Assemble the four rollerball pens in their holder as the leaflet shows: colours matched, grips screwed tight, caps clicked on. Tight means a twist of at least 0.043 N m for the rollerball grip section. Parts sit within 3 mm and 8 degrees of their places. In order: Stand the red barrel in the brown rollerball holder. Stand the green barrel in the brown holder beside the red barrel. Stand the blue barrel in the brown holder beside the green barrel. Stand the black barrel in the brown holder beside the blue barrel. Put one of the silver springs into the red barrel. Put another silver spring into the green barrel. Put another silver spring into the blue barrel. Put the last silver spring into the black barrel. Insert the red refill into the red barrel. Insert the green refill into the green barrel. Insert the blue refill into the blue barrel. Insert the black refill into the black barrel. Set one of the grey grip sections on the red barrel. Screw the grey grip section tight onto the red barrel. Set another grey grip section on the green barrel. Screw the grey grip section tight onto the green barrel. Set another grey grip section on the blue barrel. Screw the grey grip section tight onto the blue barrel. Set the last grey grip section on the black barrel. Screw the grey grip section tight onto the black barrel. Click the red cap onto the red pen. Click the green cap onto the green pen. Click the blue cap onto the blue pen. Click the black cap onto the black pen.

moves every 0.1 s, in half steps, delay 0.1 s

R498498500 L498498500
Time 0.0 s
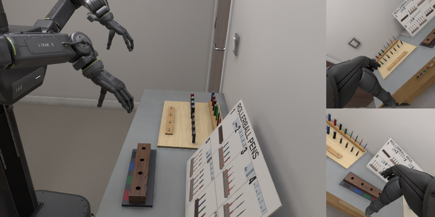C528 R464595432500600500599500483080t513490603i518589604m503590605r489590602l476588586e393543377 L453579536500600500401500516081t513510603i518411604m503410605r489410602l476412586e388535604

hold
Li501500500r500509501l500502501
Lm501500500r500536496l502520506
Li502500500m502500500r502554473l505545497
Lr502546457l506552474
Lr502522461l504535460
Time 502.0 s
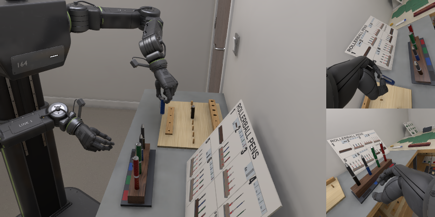C528 R454638445580553527532500405026t513520604i520558605m505559605r492534555l482533550e350619411 L498606458500600500439500579004t515473590i515451592m506462553r492464547l482465543e485551552

L436470389
L440470395
L445476405
L454488422498500500500
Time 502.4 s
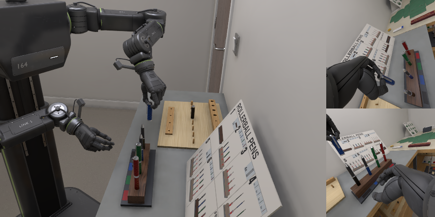C528 R454638444580553527532500405026t513520604i520558605m505559605r492534555l482533550e351620411 L488601440500600501438499579004t515473590i515451592m506462553r492464547l482465543e490551532

L463502440
L476512463
L487516483
L496514494
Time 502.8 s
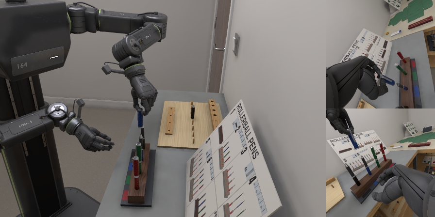C528 R454638444580553527532500405026t513520604i520558605m505559605r492534555l482533550e351620411 L483602431499600500438500579004t515473590i515451592m506462553r492464547l482465543e491553523

L498508500
hold
L498500502500498498500
hold
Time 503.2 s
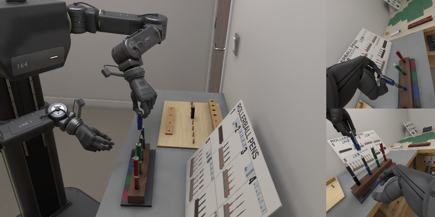C528 R454638444580553527532500405026t513520604i520558605m505559605r492534555l482533550e351620411 L483604431500600500438500579004t515473590i515451592m506462553r492464547l482465543e491553523

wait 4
L498500502
hold
hold
hold
L498508500
L498518502500498498500e500500498
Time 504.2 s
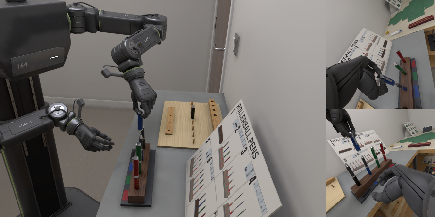C528 R454638444580553527532500405026t513520604i520558605m505559605r492534555l482533550e351620411 L483604431500600500438500578004t515473590i515451592m506462553r492464547l482465543e491554523

L498526502500498496500e498508492
L496530500500498496500
L496538500500498496500
L496548500
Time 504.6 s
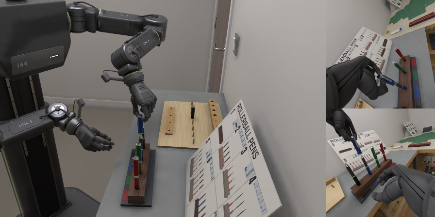C528 R454638444580553527532500405026t513520604i520558605m505559605r492534555l482533550e350619411 L483609431502600500437501577004t515473590i515451592m506462553r492464547l482465543e490556522

L496554500
L496554500
L496546500
L498534500
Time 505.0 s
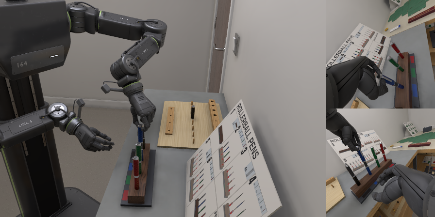C528 R454638444580553527532500405026t513520604i520558605m505559605r492534555l482533550e350619411 L483619431503600500436502577004t515473590i515451592m506462553r492464547l482465543e490561521

L496524500
L498516500
L498514502
L498518502e500504496
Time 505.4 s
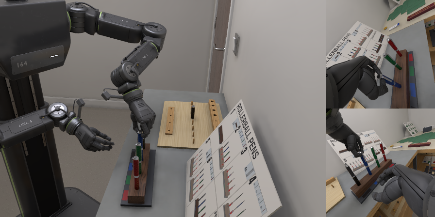C528 R454638445580553527532500405026t513520604i520558605m505559605r492534555l482533550e350619411 L483622431503600500437502577004t515473590i515451592m506462553r492464547l482465543e489563521

Lt501483491i504518487
hold
hold
hold
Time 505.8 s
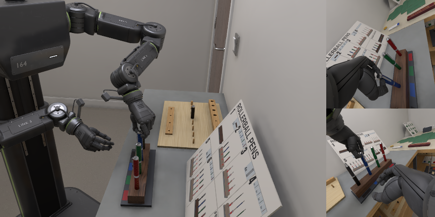C528 R454638444580553527532500405026t513520604i520558605m505559605r492534555l482533550e351619411 L483623431503600499437502577004t515474590i515451591m506462553r492464547l482465543e489563520

hold
Lt501491496i502510495
L498508502t500499500i500501500
Lt500501500i500499500
L498502502t500502500i500499500
L498488502t500503500i500498500
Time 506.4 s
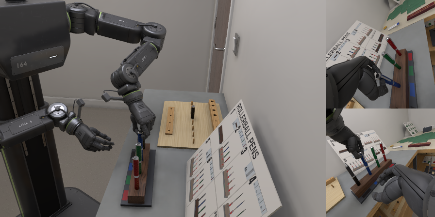C528 R454638444580553527532500405026t513520604i520558605m505559605r492534555l482533550e351619411 L483623431503600500436502577006t515475589i515449591m506462553r492464547l482465543e489563520

L498470502t500504501i500497500
L500454506t499507501i499492500m500501503r500501503l500501503
L507446514t499504501m500501506
L518460535m500501507r500502506l501501505
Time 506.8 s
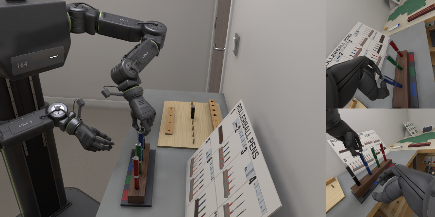C528 R454638444580553527532500405026t513520604i520558605m505559605r492534555l482533550e350619411 L484617432503600500436502577015t514481590i515443591m506463556r492465549l481466545e490560522

L533480556t500499500r500501503l500500503e499480560
L546502580500502502500t500499500m499500504e495482588
L555512595r500500502l500500501
L560518605r500501502l500500501
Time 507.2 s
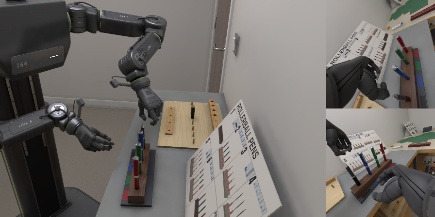C528 R454638444580553528532500405026t513520604i520558605m505559605r492534555l482533550e350619411 L491616444502600500437502578015t514480590i514441591m505464562r492466552l481466548e489557536

L562516607500502500500r500501502
L562518607502504500500r500500502l500500501
L562518607l501501502
L564520609502502502500e462482582
